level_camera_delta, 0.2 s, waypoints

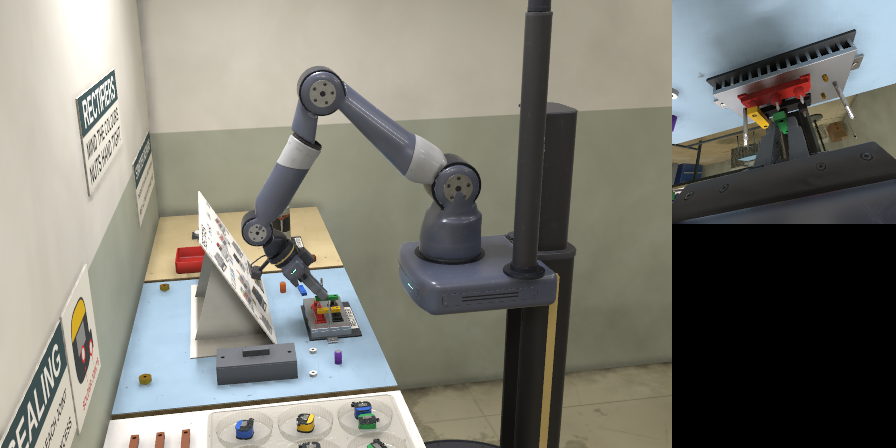R -50 690 1596, 63 77 9, -15 0 99, 13. Base. Camera 771, -1 31 95, 100 2 0

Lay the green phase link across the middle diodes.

R499504500500500500488 B500500500
